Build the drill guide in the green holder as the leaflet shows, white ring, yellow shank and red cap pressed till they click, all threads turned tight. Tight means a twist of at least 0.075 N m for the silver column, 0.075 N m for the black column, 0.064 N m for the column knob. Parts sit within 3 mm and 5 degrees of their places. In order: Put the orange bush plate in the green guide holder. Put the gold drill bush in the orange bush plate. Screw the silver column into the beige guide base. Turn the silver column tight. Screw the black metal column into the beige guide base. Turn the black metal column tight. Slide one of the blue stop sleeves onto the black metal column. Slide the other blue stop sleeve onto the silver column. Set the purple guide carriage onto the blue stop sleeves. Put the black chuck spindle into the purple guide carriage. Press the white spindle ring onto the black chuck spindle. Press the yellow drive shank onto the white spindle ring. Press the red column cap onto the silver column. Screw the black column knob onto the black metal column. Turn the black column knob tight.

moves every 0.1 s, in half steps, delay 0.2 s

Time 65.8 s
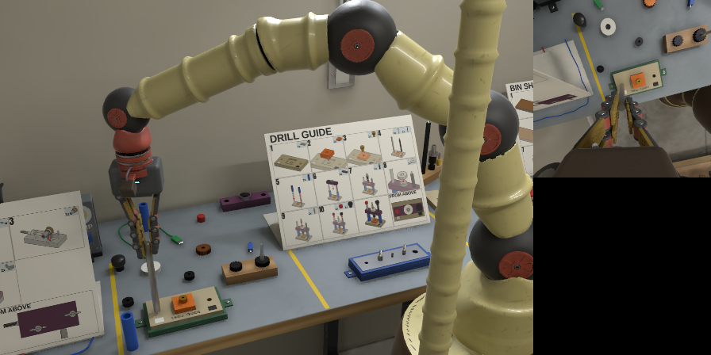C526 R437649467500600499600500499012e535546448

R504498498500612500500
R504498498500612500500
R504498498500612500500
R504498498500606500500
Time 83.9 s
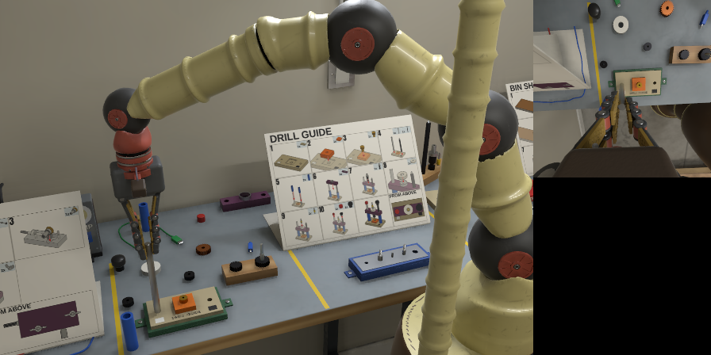C526 R437649467500600499598500521011e535546447

R502494498500614500500
R502494498500614500500
R502494498500614500500
R502494498500614500500
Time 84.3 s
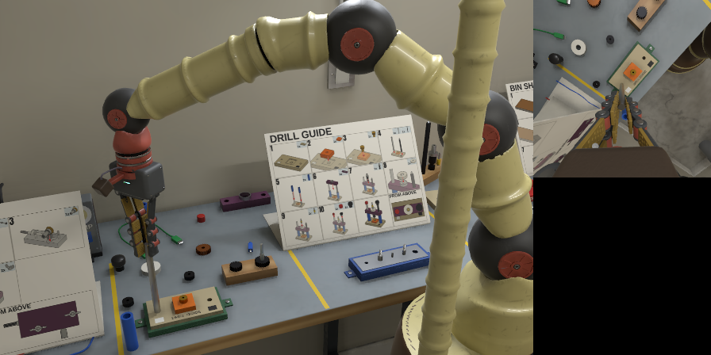C526 R437649466500600499580500440011e535546447

R502494498500606500500
R502494498500566500500
R504494498500524500500
hold
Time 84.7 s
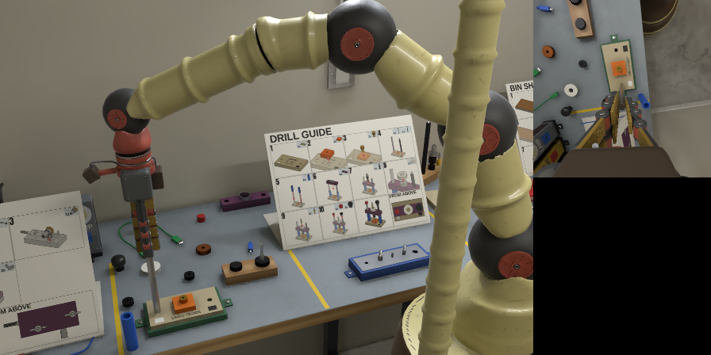C526 R437649466500600499511499401011e535546447

hold
hold
hold
Re494516500
R504492500
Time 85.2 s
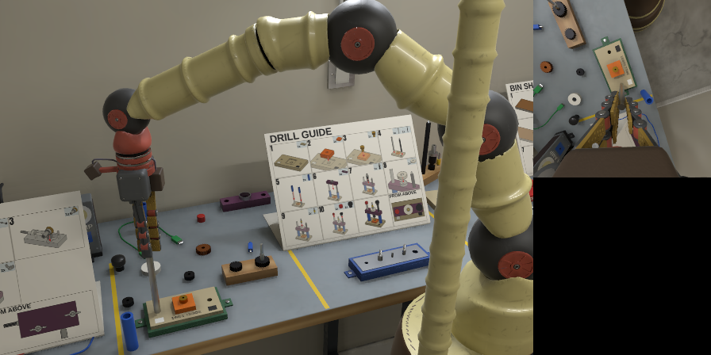C526 R437649466500600499501499400011e536546447

hold
hold
R502492498
hold
R502492498500500500511
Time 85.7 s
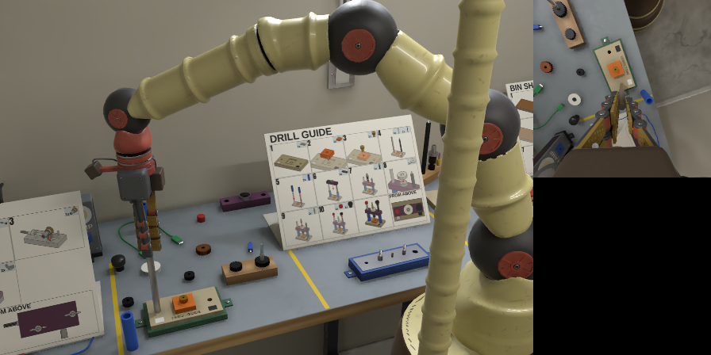C526 R437649466500600499501499400011e536546447

hold
hold
hold
hold
hold
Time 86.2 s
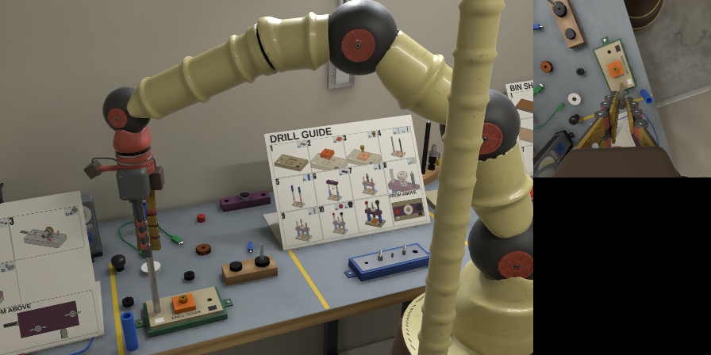C526 R437648466500600499501499400017e536546447

R504500500500478500500
R504498498502438500500
R504496498500408502500
R504494498500398502500
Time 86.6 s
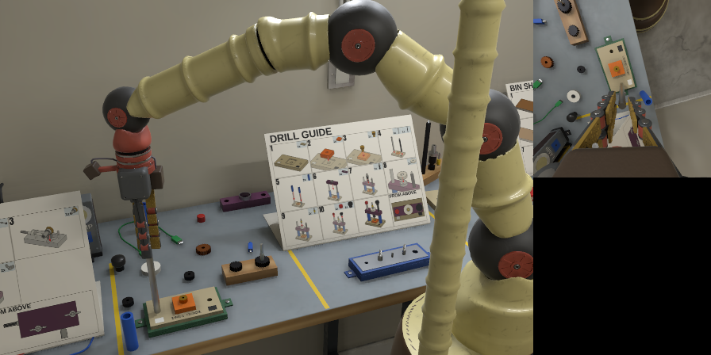C526 R437648466500600499513499401023e536546447

R504496500500398500500
R504496500500398500500
R502496498500398500500
R504496498500398500500
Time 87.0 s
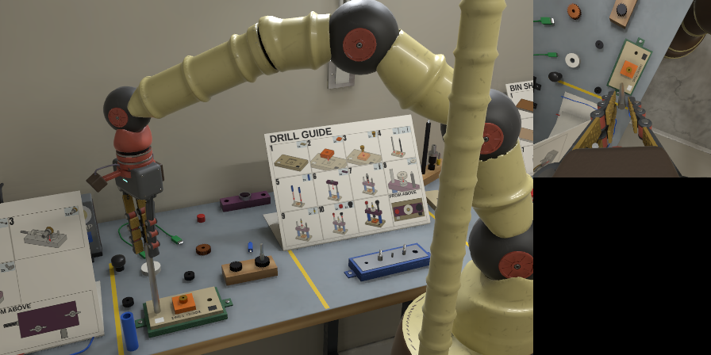C526 R437648466500600499570500429023e536546447

R504496498500398500500
R504496500500398502500
R502496500500398502500
R502496500500398500500
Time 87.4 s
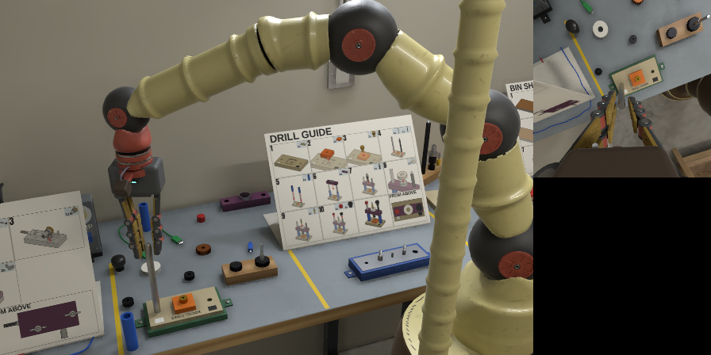C526 R437648466500600499600500506023e536546447

R502496500500420500500
R504496498500460500500
R504496498
hold
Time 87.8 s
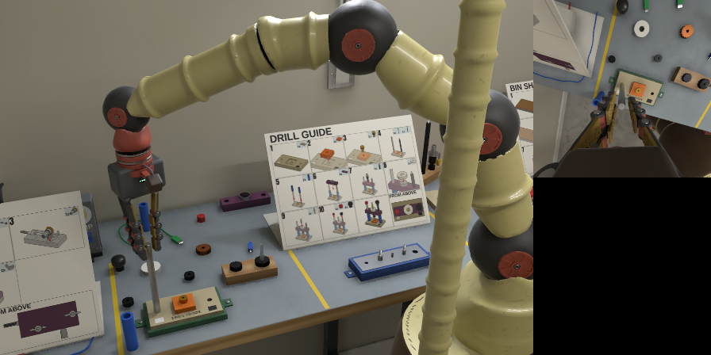C526 R437648467500600499579501561023e536546447

hold
hold
hold
R502498498
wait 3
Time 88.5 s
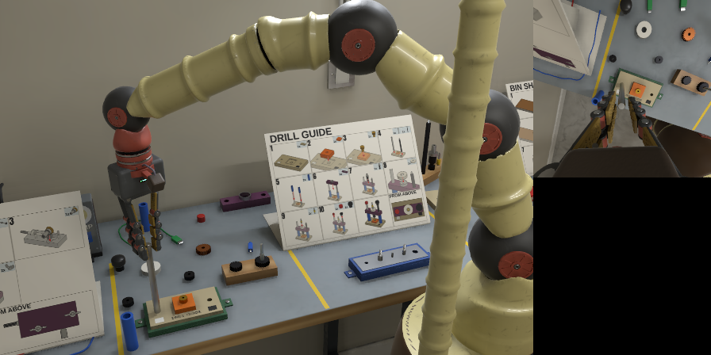C526 R437648467500600499576500565023e536546447

R504496500500500500487
hold
hold
hold
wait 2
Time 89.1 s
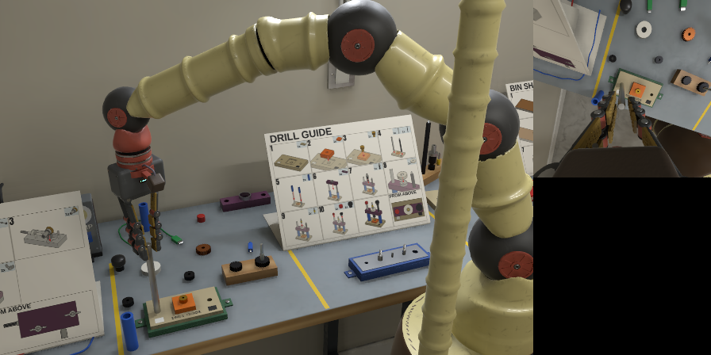C526 R437648467500600499576500565019e535546447

R504496498500500500496
R504496498500500500496
hold
hold
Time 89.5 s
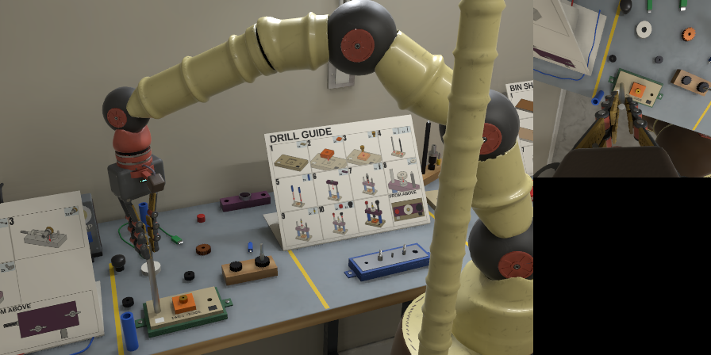C526 R437648467500600499576500565012e535546447

R502496498500520500500
R504496498500556500500
R504496498500584500500
R502496498500592500500
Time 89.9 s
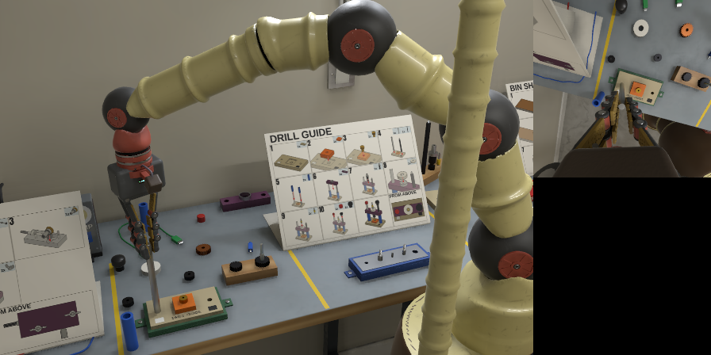C526 R437648467500600499583500556012e535546447

R502496498500592500500
R502496498500592500500
R502496498500592500500
R502496498500592500500
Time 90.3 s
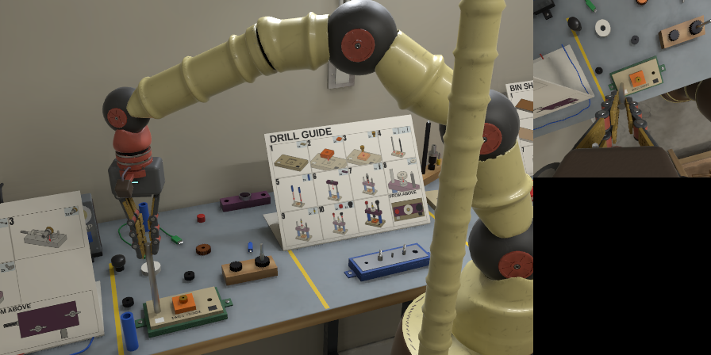C526 R437648466500600499600500492012e535546447

R502496498500586500500
R502496498502574500500
R502496498502564500500
R502496498500562500500
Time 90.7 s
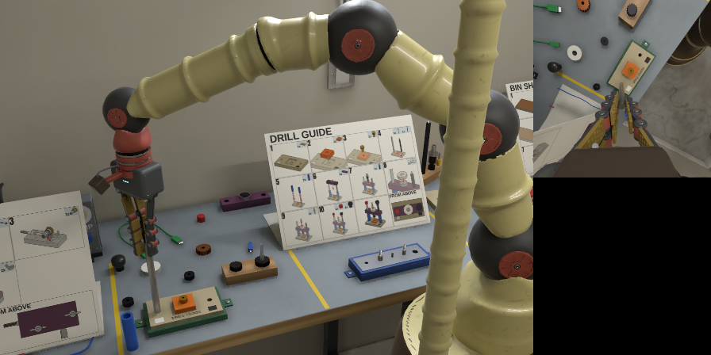C526 R437648466500600499575499434012e535546447

R502496500500562502500
R502496500500562502500
R504496498500560500500
R502496498500560500500
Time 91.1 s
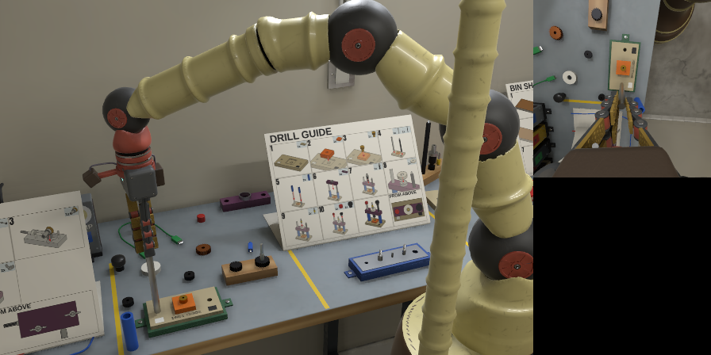C526 R437648466500600500538500407012e535546447

R502496500500548500500
R504496500500524500500
hold
hold
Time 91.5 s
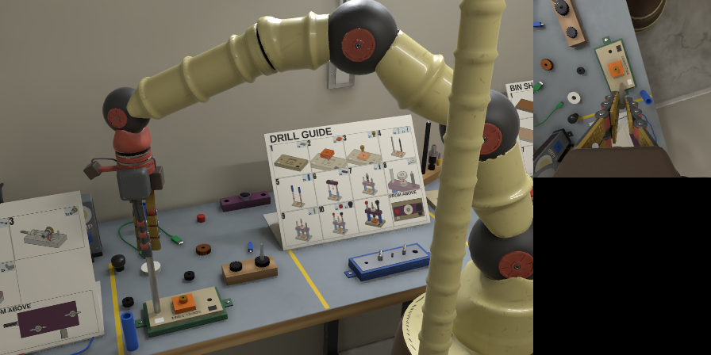C526 R437648466500600499501499400012e536546447

R502496498500500500512
hold
hold
hold
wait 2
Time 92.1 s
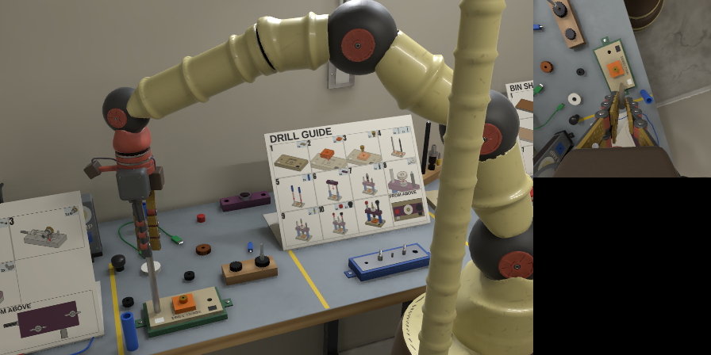C526 R437648466500600499501499400013e535546447

hold
hold
R504490500500500500508
R504480500
R504462498
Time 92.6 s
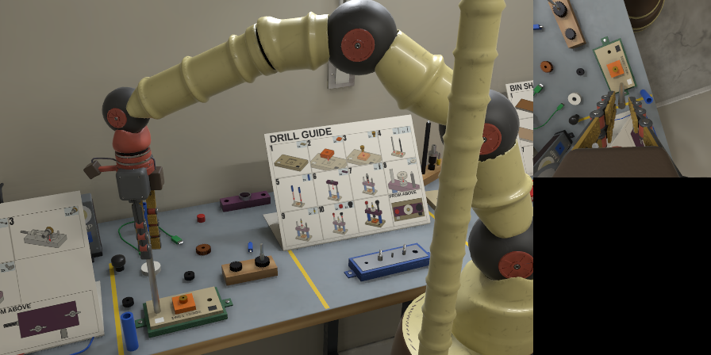C526 R437648466500600499501499400024e535546447

R508450502502498504500
R529444523505490514500
R556446547511478525500
R581456566516470531500
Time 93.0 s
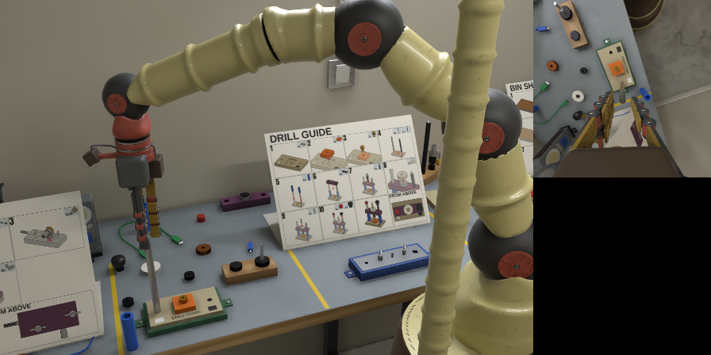C526 R437641467498600500502500400032e538544447

R592468577520464531500
R596480583521462525500
R596482585521462515500
R596482585522462503500
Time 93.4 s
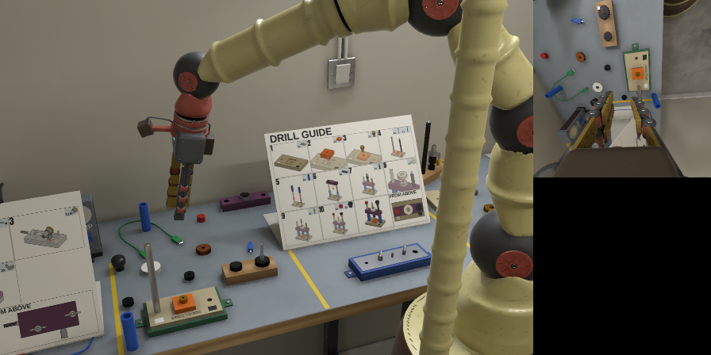C526 R454633482475596509524515404032e563532445

R598480583522462493500
R600478583521464487500
R602478585521464485500
R604478585519464485500
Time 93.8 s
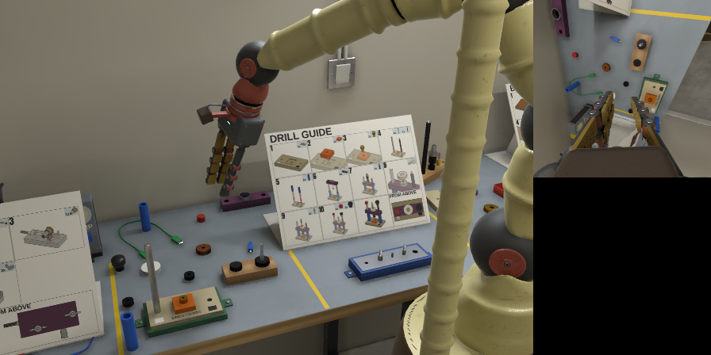C526 R475630500469594515549529418032e582528443

R604480585519464485500
R602478585519464483500
R602480585519464481500
R600478585517464481500
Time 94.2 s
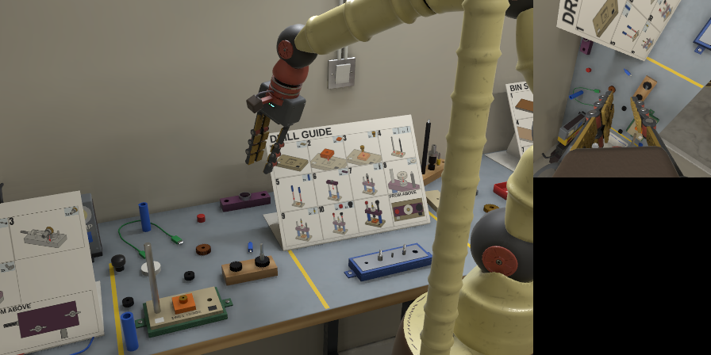C526 R496626519473594520572534439032e591526442

R602480585517464481500
R602480587517464481500
R602478585515464479500
R602478585513464479500
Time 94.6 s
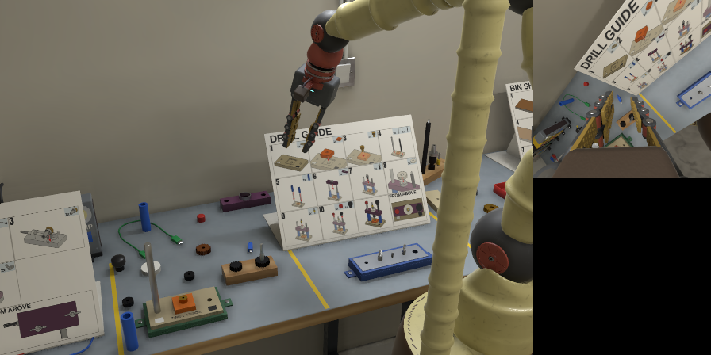C526 R518622537478594525589530465032e594526441

R602478587513464479500
R602480587513464479500
R602480585513464477500
R602480585511464477500
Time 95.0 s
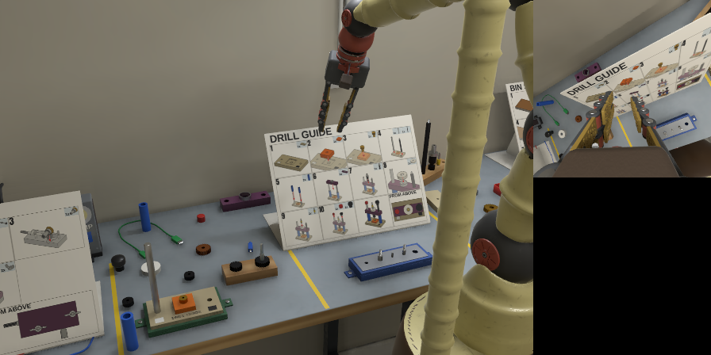C526 R536619553483594528597521490032e595525444

R602480587509464478500
R604482589509466478500
R604486587509464476500
R604492585509464476500
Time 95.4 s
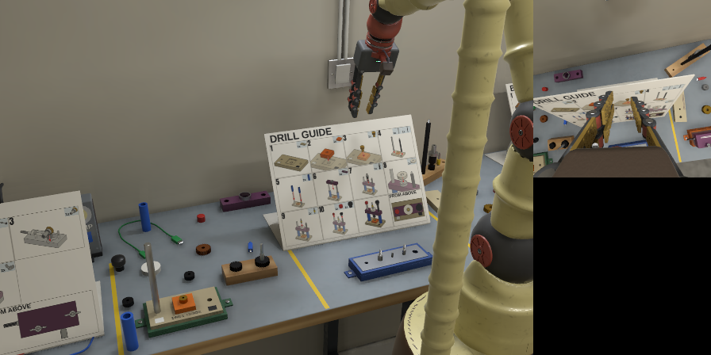C526 R557615571489594531598506518032e595526452

R602492585507464476500
R602494587503464478500
R602498587497464478500e515536593
R600516585489464481500
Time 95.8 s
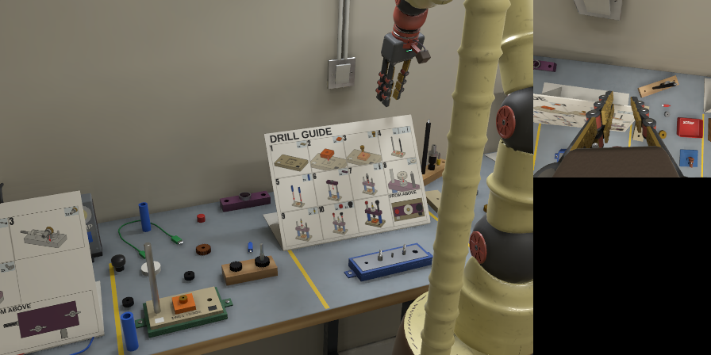C526 R582613592495594534587487547032e596528464

R596532581481464483500
R588544574473466487500
R579550566468468490500
R567552553470472495500
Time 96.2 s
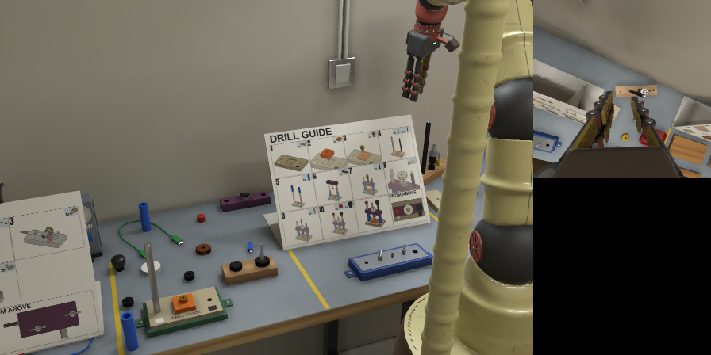C526 R600617608498597525572484568032e601537486

R554552543474478497500
R533544524484486497500
R512536507
R498516496
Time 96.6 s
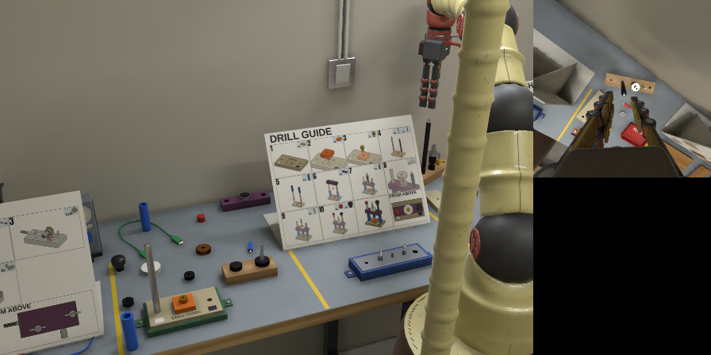C526 R616629622499600501554499584032e607556513

R494504494
hold
hold
hold
